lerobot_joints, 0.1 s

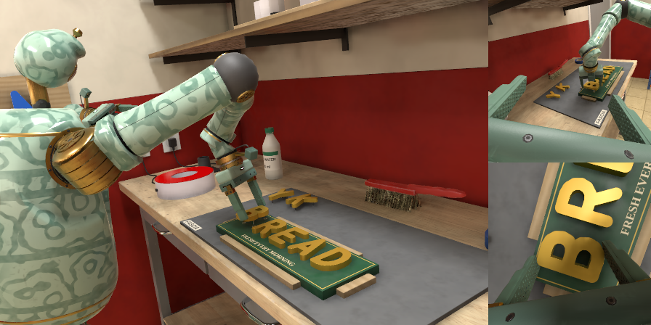R joints -51 145 47 118 -117 90 121, 451 -252 63, 11 -34 -93, -95 -30 0, 85. L joints 21 46 24 143 -90 74 -55, 359 187 309, 39 -92 -7, -86 -34 -37, 110. Torso joints 304. Base. Camera -197 -998 420, 63 74 -23, 73 -67 -12
{"right_j1.pos": -50.9, "right_j2.pos": 144.7, "right_j3.pos": 47.2, "right_j4.pos": 117.8, "right_j5.pos": -116.7, "right_j6.pos": 90.2, "right_j7.pos": 120.5, "right_grip.pos": 77, "left_j1.pos": 20.8, "left_j2.pos": 46.0, "left_j3.pos": 23.8, "left_j4.pos": 142.7, "left_j5.pos": -90.0, "left_j6.pos": 73.5, "left_j7.pos": -55.2, "left_grip.pos": 100, "t1.pos": 304.2, "forward.pos": 0.0, "left.pos": 0.0, "turn_left.pos": 0.0}

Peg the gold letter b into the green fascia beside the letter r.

{"right_j1.pos": -51.3, "right_j2.pos": 144.8, "right_j3.pos": 47.0, "right_j4.pos": 117.6, "right_j5.pos": -117.0, "right_j6.pos": 89.9, "right_j7.pos": 120.8, "right_grip.pos": 68, "left_j1.pos": 20.8, "left_j2.pos": 46.1, "left_j3.pos": 23.8, "left_j4.pos": 142.7, "left_j5.pos": -90.1, "left_j6.pos": 73.5, "left_j7.pos": -55.2, "left_grip.pos": 100, "t1.pos": 304.2, "forward.pos": 0.0, "left.pos": 0.2, "turn_left.pos": 0.0}
